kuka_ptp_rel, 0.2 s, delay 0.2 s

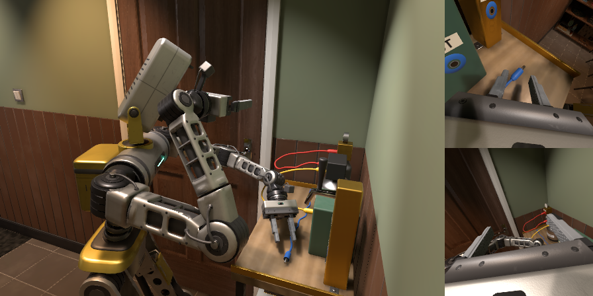R joints 80 22 -11 132 -105 88 38, 324 -45 488, 52 85 -7, 85 -52 -4, 110. L joints 66 28 -74 86 -81 46 -39, 507 -41 53, 12 -79 -60, -99 -15 1, 43. Torso joints 413. Base. Camera 347 -840 621, -5 95 -32, 100 5 0

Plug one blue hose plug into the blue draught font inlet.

; hold
